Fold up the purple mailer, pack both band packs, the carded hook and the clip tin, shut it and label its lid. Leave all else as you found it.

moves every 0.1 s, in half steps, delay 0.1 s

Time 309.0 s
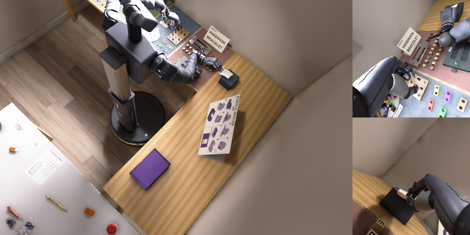C569 R623897507571555456553417483000t516544622i521554625m504556624r487552621l473554609e553862461 L531870571502599489402500481025t515473624i521433625m504433625r488433622l473430609e427824586

R451454527500492500500m501495498
R449446519500476500500t501509497e514516444
R452440506500466500500e517520418
R456438497500462500500e503522411
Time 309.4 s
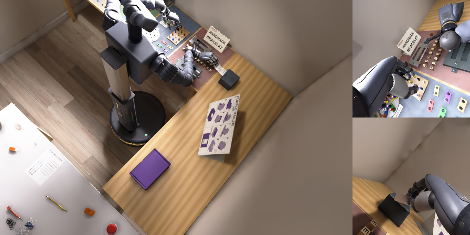C569 R613886512576555467556417491000t515543622i521554625m505555624r487551621l473553609e554865451 L531870571502599489402500481025t515473624i521433625m504433625r488433622l473430609e427824586

R462436492499460498500e492522412
R466432490499462498500e500512415
R467430488499462498500
R470430484499462498500
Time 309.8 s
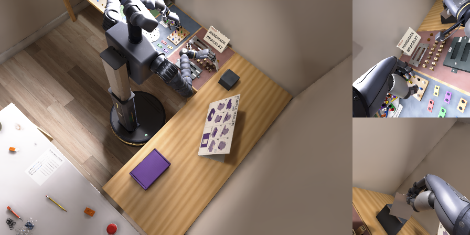C569 R605872511583555489556417507000t515543622i521554625m505555624r487551621l473553609e555868433 L531870571502599489402500481025t515473624i521433625m504433625r488433622l473430609e427824586

R478448487502470499500
R489476492502484499500
R497494499
hold
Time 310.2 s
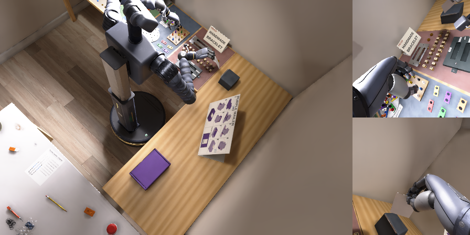C569 R602865510584555502554417515000t515543622i521554625m505555624r487551621l473553609e558866425 L531870570502599489402500481025t515473624i521433625m504433625r488433622l473430609e427824586

hold
hold
hold
R502500499
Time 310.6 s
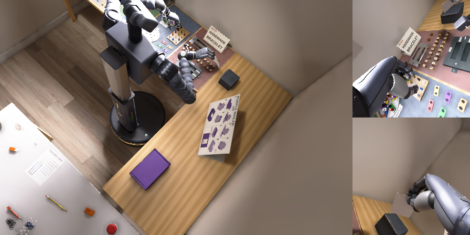C569 R602865510584554501554417515000t515543622i521554625m505555624r487551621l473553609e558866425 L531870571502599489402500481025t515473624i521433625m504433625r488433622l473430609e427824586

hold
hold
hold
hold
B494500500
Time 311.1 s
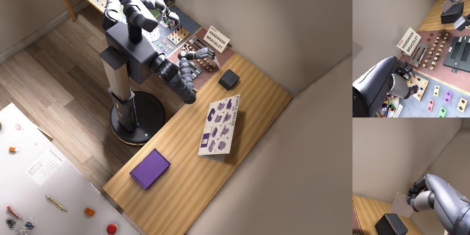C569 R602865510584554501554417515000t515543622i521554625m505555624r487551621l473553609e558866425 L531870571502599489402500481025t515473624i521433625m504433625r488433622l473430609e427824586

B483500500
B471500500
B461500500
B451500500
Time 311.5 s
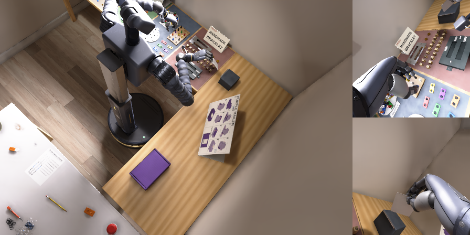C569 R595865502584555501554417515000t515543622i521554625m505555624r487551621l473553609e551866417 L524870563502599489402500481025t515473624i521433625m504433625r488433622l473430609e420824578

B443500500
R499500498 B438500500
B435500500
B433500500
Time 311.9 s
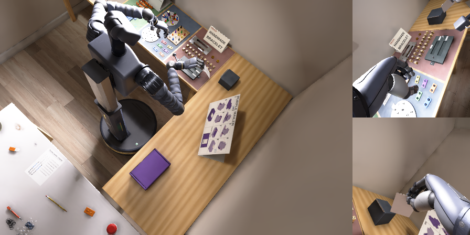C569 R577865483584555501554417515000t515543622i521554625m505555624r487551621l473553609e533866398 L506870544502599489402500481025t515473624i521433625m504433625r488433622l473430609e402824559

B434500500
Rt501508497i499492497m500495497r500499500 B438500500
B444500500
B451500500
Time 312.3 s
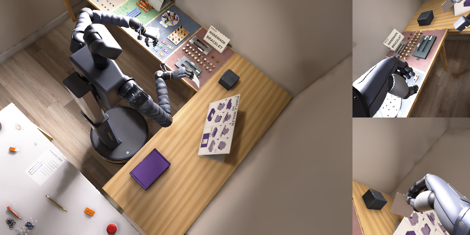C569 R558865464584554502554417514000t515543622i521554625m504555624r487551621l473553609e514866379 L487869524502599490402500481025t515473624i521433625m504433625r488433622l473430609e383824540

B460500500
B471500500
B483500500
hold
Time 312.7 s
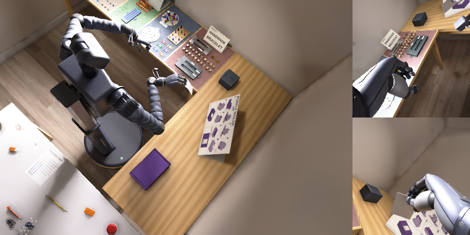C569 R548865454584554502553417514000t515543622i521554625m504554624r487551621l473553609e505866369 L477869515502599490402500481025t515473624i521433625m504433625r488433622l473430609e374824530

B499500496
B501500489
B500500481
B500500474
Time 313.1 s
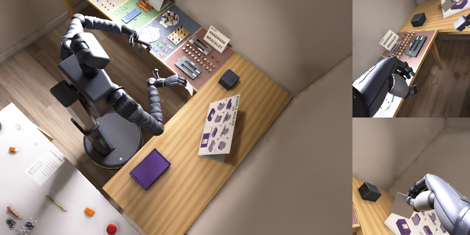C569 R550865451584554499554417513000t515543622i521554625m504554624r487551621l473553609e504866367 L481870513502599489401500484025t515473624i521433625m504433625r488433622l473430609e378824531

R500498496 L500498496 B500500467
R501500497 B500500461
B500500455
L502500499 B500500449
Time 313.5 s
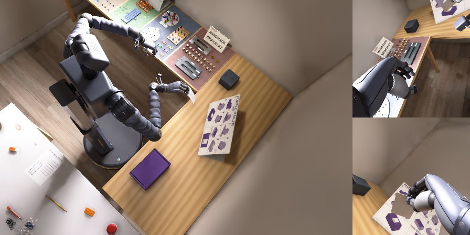C569 R555865434583554490555417507000t515543622i521554625m504554624r487551621l473553609e499866356 L493870504500599489400500495025t515473624i521433625m504433625r488433622l473430609e392824534

B500500443
B500500438
R501500497 L502500499 B500500433
B500500429
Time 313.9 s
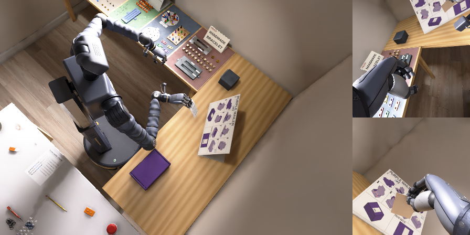C569 R558865407580554475556417497000t515543622i521554625m504554624r487551621l473553609e490866340 L511870487498599489401500513025t515473624i521433625m504433625r488433622l473430609e417824535

R499500498 B500500425
B500500422
B500500419
B500500417
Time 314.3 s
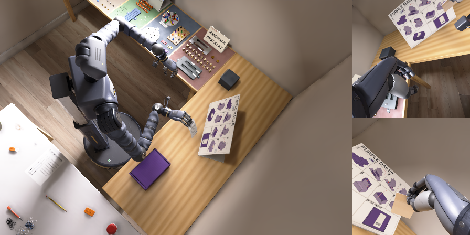C569 R556865373572554457553417484000t515543622i521554625m504554624r487551621l473553609e473866323 L528870462496599490407500536025t515473624i521433625m504433625r488433622l473430609e448824529

B500500415
B500500414
R499500498500502500500 B500500414
B500500414
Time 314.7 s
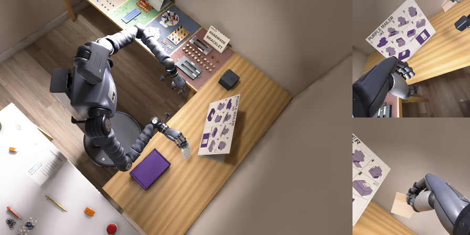C569 R544865336559555440548417471000t515543622i521554625m504554624r487551621l473553609e452866310 L539870430494599491419500558025t515473624i521433625m504433625r488433622l473430609e479824516

B500500415
B500500417
B500500419
B500500421
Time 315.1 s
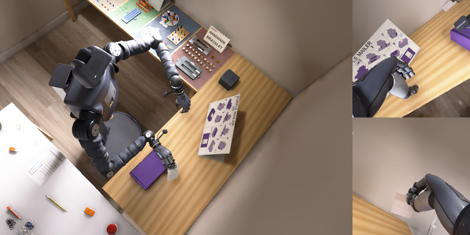C569 R523865305542555427539417460000t515543622i521554625m504554624r487551621l473553609e428866303 L542870397492599493436500576025t515473624i521433625m504433625r488433622l473430609e505824495

B500500425
B500500429
Ri500491496 B500500433
R501498502 B500500437
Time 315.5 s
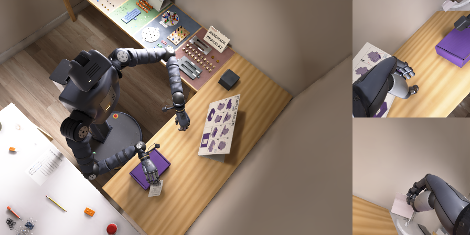C569 R500865283525555420529417453000t515543622i521554625m504554624r487551621l473553609e406866301 L538870369490599495453500589025t515473624i521433625m504433625r488433622l473430609e523824473

B500500443
B500500449
R501500502 B500500455
B500500461
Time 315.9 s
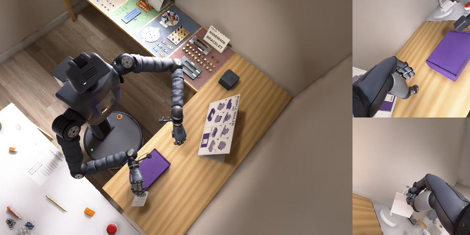C569 R481865271512555417521417449000t516543622i521553624m504555624r487551621l473553609e391866303 L531870349490599497468500595025t515473624i521433625m504433625r488433622l473430609e532824454

L501500502 B500500467
B500500474
L501500502 B500500481
R501500502500498500500 B500500489
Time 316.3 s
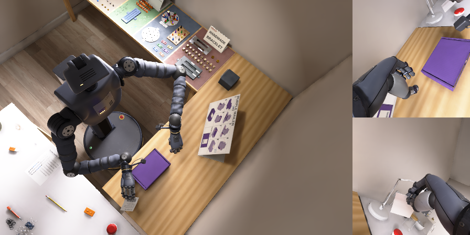C569 R470865265505555416517417447000t516543622i521553624m504555624r487551621l473553609e383866305 L527870339490599498476500597025t515473624i521433625m504433625r488433622l473430609e536824444

R504500503 L500500504
hold
hold
hold
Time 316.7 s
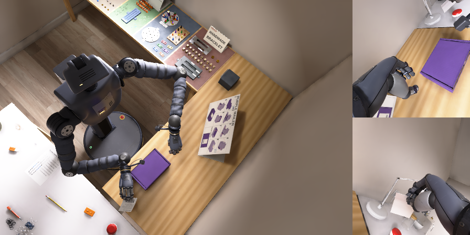C569 R469865265506555416517417447000t516543622i521553624m504555624r487551621l473553609e382866305 L526870339490599498476500597025t515473624i521433625m504433625r488433622l473430609e537824443

hold
R508498525499484498500
R519496551496468497500
R523496564496462497500
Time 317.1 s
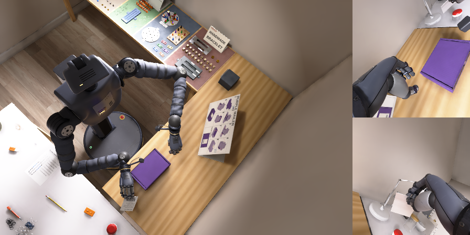C569 R472865270515554417522416450000t516543622i521553624m504555624r487551621l473553609e379866305 L527870339490599498476500597025t515473624i521433625m504433625r488433622l473430609e537824444

R524496562498462496500
R525500559498462496500e475488486
R525502559496460497500
R525504559496460497500
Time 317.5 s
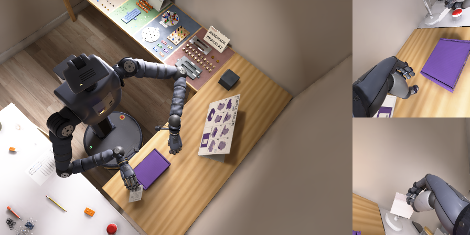C569 R478864284539551424533415460000t516543622i521553624m504555624r487551621l473553609e374863303 L526870339490599498476500597025t515473624i521433625m504433625r488433622l473430609e537824444

R525506559498462496500
R525508559498462496500
R526510556496462497500
R525514555496460497500t502508498e494482479
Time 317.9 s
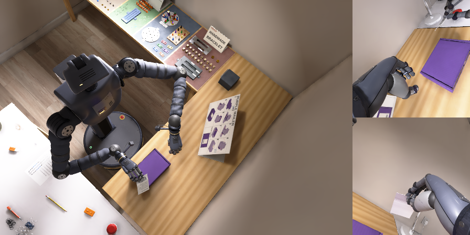C569 R484866297560549437541413472000t516543622i521553624m504555624r487551621l473553609e371861301 L526870339490599498476500597025t515473624i521433625m504433625r488433622l473430609e537824444

R525518555498460496500 L499502498t500498500r500501500l500501500
R526530556498464496500 L490508489t500499500i500501500m500501500
R527544558498468496500 L483516479500502500500i500501500r500502500l500502500
R521558546499480498500 L478520473t501495499i500503500m500502500
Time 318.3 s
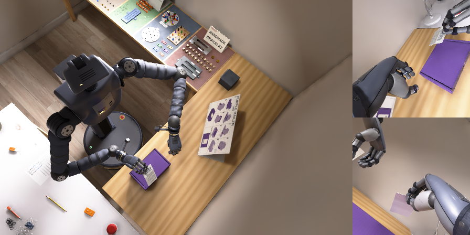C569 R490872310576546454545412486000t516543623i522553624m504554624r487551621l473553609e371860299 L525872337490599498477500597023t515472624i521434625m504434625r488434622l473431609e536825441

R509564531i499491497m500495498l500499500 L476522470500504500500t500498500m500502500r500502500l499502500
R494556519 L475522468t501493498i500503499m500502499
R484540513t501509496e496504506 L475522468500502500500t500500501i500502500m500502500r500502500l500502500
R478534509 L476522470500502500500t500494498i500504499m500502499l500502500
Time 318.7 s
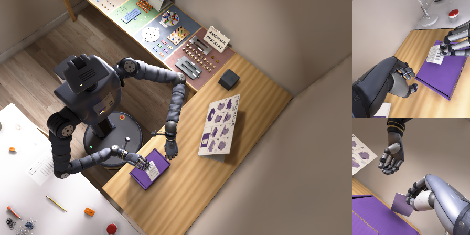C569 R490884315578546457545412487000t516542623i522553625m504554624r487551621l473553609e372863302 L520876330489599498479500598015t516467624i521437625m504436625r488436622l472433609e535829434

R478534509t501511496i499491496m500495498r500499500l499499500 L476522470500504500500t499501501i500501501m500502501r500502500l500502500
R479536508 L477520471t500493498i500503499m500502499
R481534507 L478516475t500503501i500499500m500501500l500501500
R483536506 L488510486499500498500
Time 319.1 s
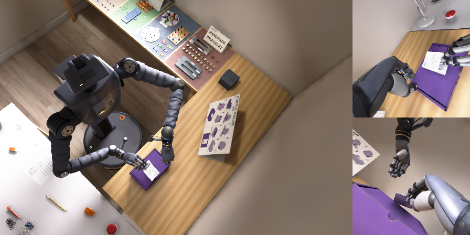C569 R486891317578546457545412487000t516542623i522553625m504553624r487550621l472552609e371864304 L515881324489599498481500598010t515464623i521440625m504438625r488438622l472435609e533833427

R487534504 L496504496
R493522504 Li500500501
hold
hold
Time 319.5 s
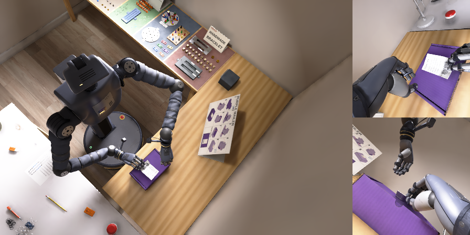C569 R484896317578546457545412487000t516542623i522553625m504553624r488550621l472552609e370864305 L514881323490599498481500598015t515468624i521438626m504438625r488438622l472436609e533833427

hold
hold
hold
R496500497498506501500 L473508482
R494500492498510501500 L445518463
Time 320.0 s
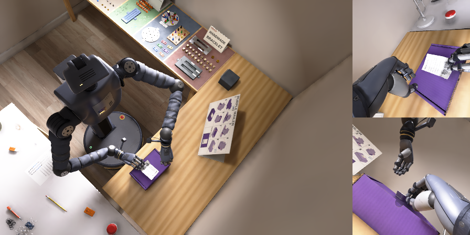C569 R484896317577546456545412487000t516542623i522553625m504553624r488550621l472552609e370865306 L514881323490599498481500598015t515468624i521438626m504438625r488438622l472436609e532834425

R495500494500508500500 L430526455
L435528455e475524445
L439536459e472524449
L445540463
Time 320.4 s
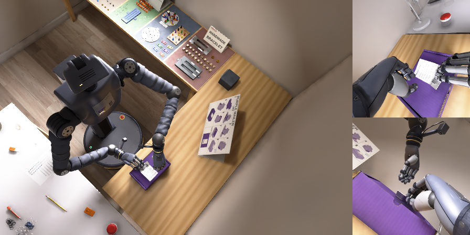C569 R483896316575546452544412485000t516542623i522553625m504553624r487550621l472552609e370865307 L500887313490599498481500598015t515468624i521438626m504438625r488438622l472436609e527840413

L457544472
L472542480
L488538490
L498530496
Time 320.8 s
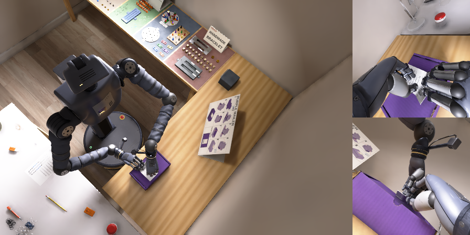C569 R483896316575546452544412485000t516542623i522553625m504553624r487550621l472552609e370865307 L492896308490599498481500598015t515468624i521438626m504438625r488438622l472436609e521845408

L501522502
Rt500509497i499492497m500499499 L502518504i500498500
R501496502t500504499i500497499m500501500 L500516504i500497500
Rt500500499i500501500m500502501r500501500l500501500 Lm500498502
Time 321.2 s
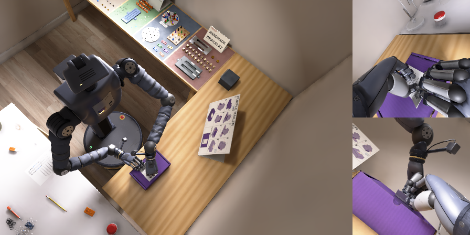C569 R483896316575546452544412485000t516541624i522553625m504551623r487550621l472552609e370865307 L492898307490599497481501598013t515468624i521440625m504439624r488438622l472436609e521846408

R501494502t500499500i500502500m500503501r500502500l500502500 Li500497500
R500494500t500501500i500500499m500501501r500501500l500501500 Lt500499500m500497502
R500494500t501501499i500501500m500502500r500502500l500502500 Lt500494499i500502500m500498501
R500496500t501499499i500504500m500504500r500504500l500504500 Lt501489497i500506499m500500501
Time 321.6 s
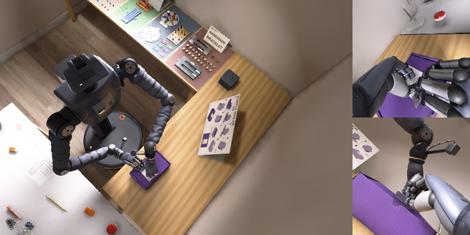C569 R483895316575546452544412485001t516538625i522554625m504553624r488551621l472553609e370865306 L492898307490600497481501598015t515468624i521437625m504439624r488438622l472436609e521846408

R500496500t500493499i500508501m500508501r500511500l500511500 Lt502483495i500509498m500502500
Rt500492499m500508501r500511500l500509500 Lt501488496i500506498
Rt499493499i500505500m500506501 Lt499510503i500495502m500498503
Rt498495500r500504500l500504500 Li500494502m500497503r500498501
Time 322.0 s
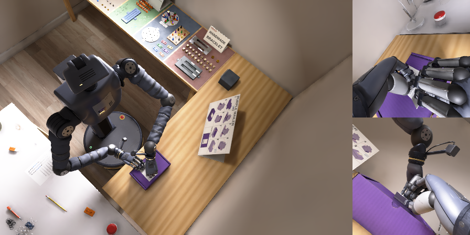C569 R483894316575546452544412485016t517530624i522562625m504561624r488561621l472563609e370865306 L492899307491600497481501598000t516455621i521444624m504441623r488439621l472436609e520846408

Lm499496503
R498500501t498500500i499501500 Lm499495504
R492500506t498501500 Li500498500r500498501
R484500513t497502500 Lt500504500i500498500
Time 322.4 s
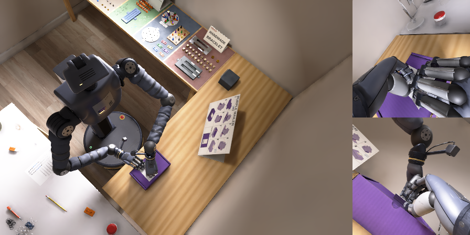C569 R483894316575546452544412485022t516526624i521563625m504563625r487564621l472566610e370865307 L492899307491600497481501598012t515466624i521439625m504440624r488438622l472436609e520846408

R477500521t498503500 Lt500503500m500493504
R471498528t498504499 Li500500501
R471498530t500504500 Li500501500m500490504
R476502523t501502500 Lt499501500m500489504r499498500
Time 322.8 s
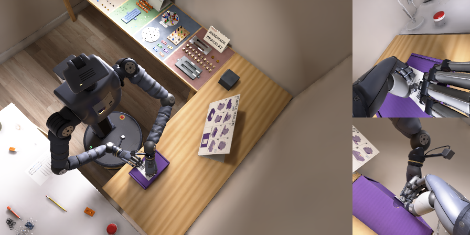C569 R478894321575546452544412485019t514529624i521563625m504563625r487564621l472566610e366865308 L491898308491600497481501598014t516469624i521438626m504442624r488438622l472436609e520846408

R481502516 L505516502t499499500m500489504r499498500
R487502511 Lm499488505
R494502505 Lm499487505
Lm499487505
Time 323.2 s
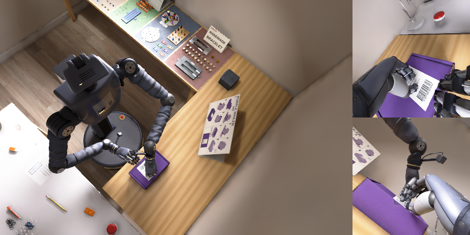C569 R474894325575546452544412485018t515530624i521563625m504563625r487564621l472566610e364865309 L491898308490599497481501598014t515469624i521438625m504442624r487437621l472436609e520846408

Lm499486505
Lt499499500
Lm499485505
Lm499485506r500500501
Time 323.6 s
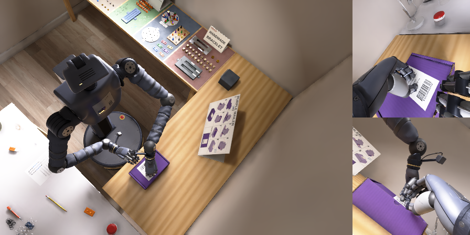C569 R474894325575546452544412485018t515530624i521563625m504563625r487564621l472566610e364865309 L491898308491600497481501598014t515468624i521438625m504441624r487436622l472436609e520846408

R504502496 Lm499484506
hold
R504502496 Lm500484506r501501500
Lt501500500m500484506
Lm500483506
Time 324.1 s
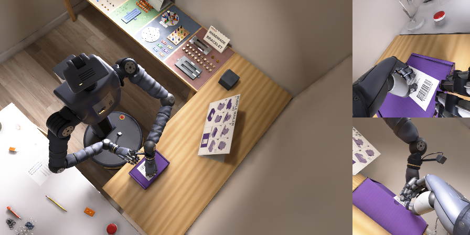C569 R474894325575546452544412485018t515530624i521563625m504563625r487564621l472566610e364865309 L492898308491600497481501598014t514468624i521438625m504440624r488437622l472436609e520846408

hold
R483488488504502503500t500499500i500501500m500502500r500501500l500502500e486486485 L504506503m499482506
R451466473506502508500 L504488503
R428450455508504512500t500497500i500503500m500503500r500503500l500503500 L504478498t500501500i500499500m499483505
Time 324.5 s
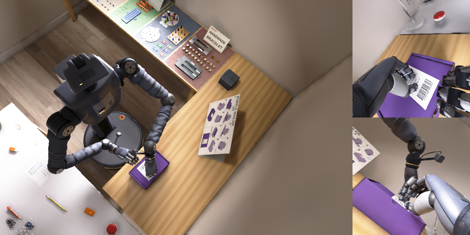C569 R470891322573549453547413483020t515530624i521564625m504564625r487565621l472567610e360861306 L492897308491600498481501598019t515468624i521438625m504430628r488438622l472436609e521845408

R424446442511504513500 L501478497501498502500m499492502
R431446434511504513500t500497500i500503500m500503500r500503500l500502500 L498482501500496500500t500503500i500497500m500507497r500497500l500497500
R436448431509504513500 L501490502502492499500m501512496
R441450427508504512500t501497500i500503500m500503500r500503500l500503500 L502494499502488499500t500505500i500495500m501508496r500495500l500495500
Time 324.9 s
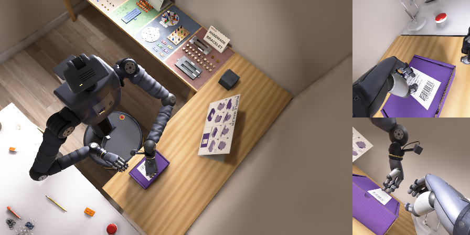C569 R454880309567559455554420475026t514527624i521567625m504567625r487568621l473569609e345844295 L492894308491600498478500597023t515470624i521436625m504429628r488435622l473433609e521844408

R443452421508504512500r500502500 L499496498501486497500
R455460433507504510500 L497498499501486497500t500505500i500495500m500498499r500495500l500495500
R473476460505504506500t500499500 L497498499501486497500
R489490483 L500496500501486497500t500505500i500495500m500496500r500495500l500495500
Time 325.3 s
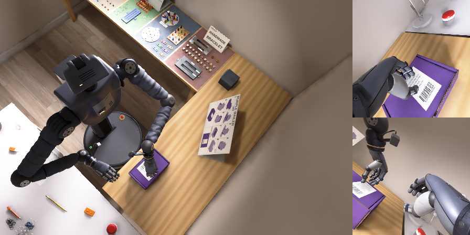C569 R444872295561566457559425469030t515525624i521569625m504569625r487570621l473572609e337823287 L492893308492600498468499595030t515475624i521431625m504431625r488430622l473428609e520846407

L500496500501488497500e497500490
R500500500 L498498501501488497500t500506500i500495500m500495500r500495500l500495500
L496500500501488497500t500504500
L496500500503486496500t500505500i500495500m500495500r500495500l500495500
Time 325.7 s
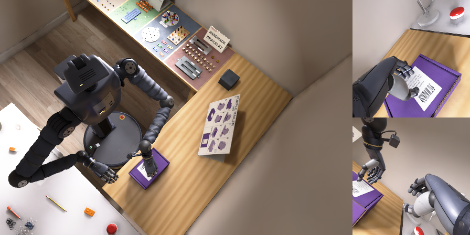C569 R444872295561566457559426469030t515524624i521569625m504569625r487570621l473572609e337823287 L492893308494600498459500591040t515481624i521426625m504426626r488425622l473423609e518847405

R500500500 L496500500503486496500m500496500
R500500500 L496502502501488497500t500505500i500495500m500495500r500495500l500495500
L496502502501488497500
L498502501501486497500t500506500i500495500m500495500r500495500l500495500
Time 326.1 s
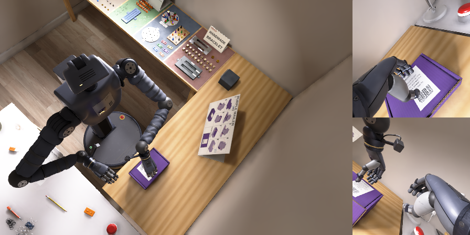C569 R444872295561566457559426469030t515524624i521569625m504569625r487570621l473572609e337823287 L491893308497600499450500587050t515486624i521420625m504420626r488420622l473418609e516848403

L497502499501486497500
L497502499501488497500t500506500i500495500m500495500r500495500
L497502499501488497500
L498504501501486497500t500505500i500495500m500495500r500495500l500495500
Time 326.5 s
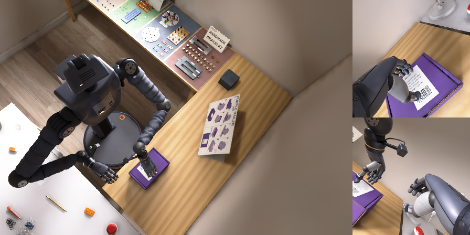C569 R444872295561566457559426469030t515524624i521569625m504569625r487570621l473572609e337823287 L490893308499600499442500581061t515492624i521415625m504415626r488415622l473414609e514850401

L498502501501486497500
L498506501502490499500
L498512501
L500520500
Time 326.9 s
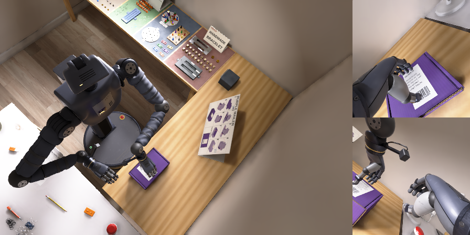C569 R444872295561566457559426469030t515524624i521569625m504569625r487570621l473572609e337823287 L490895308500600500436500577068t514495624i521412625m504412626r488411622l473409609e511851399

L500526500
L500528500e496502502
L500522500
L498520501
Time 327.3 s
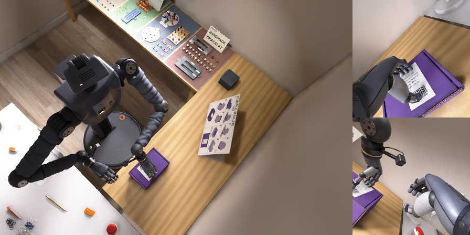C569 R444872295561566456559425469030t515524624i521569625m504569625r487570621l473572609e337823287 L490898307500600499436501577067t514495624i521412625m503413625r488411622l473409609e511851400

Lm501498501
L499508503
L499488503
L502464504m501498501
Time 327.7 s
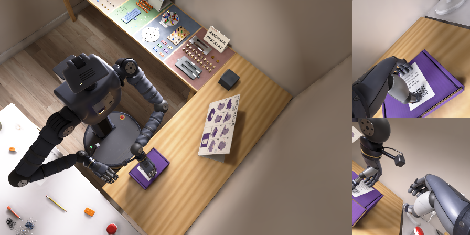C569 R444872295561566457559426469030t515524624i521569625m504569625r487570621l473572609e337823287 L490898308501600499436501577068t515495624i521412625m504411625r488411622l473409609e511851400

L504440509
L513432527m500501500
L531432552e544474534
L546438569e553472556
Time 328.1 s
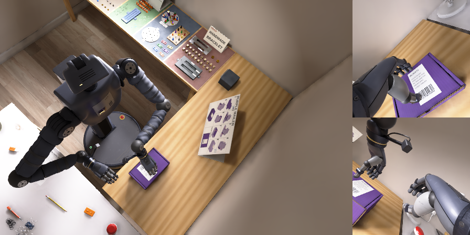C569 R444872295561566457559425469030t515524624i521569625m504569625r487570621l473572609e337823287 L493884313500600500436500577068t515495624i521412625m504411626r488411622l473409609e517848403

L555448578e551474571
L557458583
L559464587
L561470586
